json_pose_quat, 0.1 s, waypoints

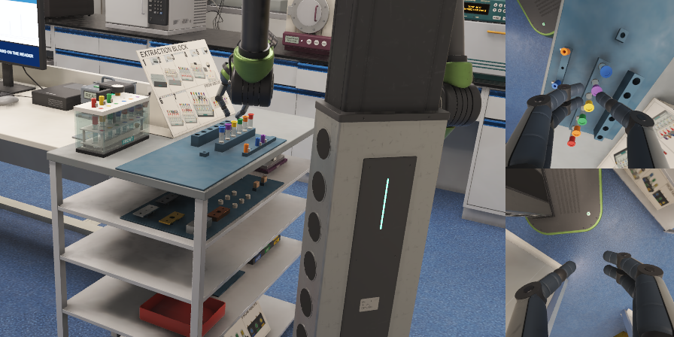R 151 -223 713, 0 0 -100, 100 0 0, 39, tips 0 -29 145, 12 28 147, -12 28 147. L 533 114 982, 0 0 -100, 46 89 0, 17, tips 0 18 145, 12 -16 147, -12 -16 147. Base. Camera -1176 649 1435, 89 -32 -33, -31 -95 7
{"right": {"position": [0.151, -0.223, 0.713], "rotation": [0.000, 0.707, 0.708, -0.001], "gripper": 0.039, "thumb": [0.000, -0.029, 0.145], "index": [0.012, 0.028, 0.147], "middle": [-0.012, 0.028, 0.147]}, "left": {"position": [0.533, 0.114, 0.982], "rotation": [0.000, -0.238, -0.971, -0.002], "gripper": 0.017, "thumb": [0.000, 0.018, 0.145], "index": [0.012, -0.016, 0.147], "middle": [-0.012, -0.016, 0.147]}, "base": [0.000, 0.000, 0.000]}

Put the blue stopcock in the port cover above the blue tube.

{"right": {"rotation": [0.001, 0.707, 0.708, 0.003], "gripper": 0.040, "thumb": [0.000, -0.029, 0.146]}, "left": {"position": [0.522, 0.057, 0.954], "rotation": [-0.002, -0.222, -0.975, -0.005], "thumb": [0.000, 0.018, 0.146], "index": [0.012, -0.017, 0.147]}, "base": [0.000, 0.001, 0.000]}
